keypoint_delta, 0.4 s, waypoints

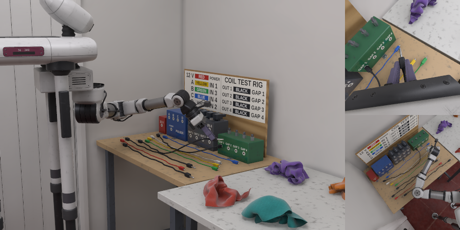R 178 488 1993, 63 77 -8, -13 0 -99, 15. Base. Camera 617, 0 19 98, 100 0 0

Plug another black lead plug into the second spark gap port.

R521545522481500555504500586 B500500500
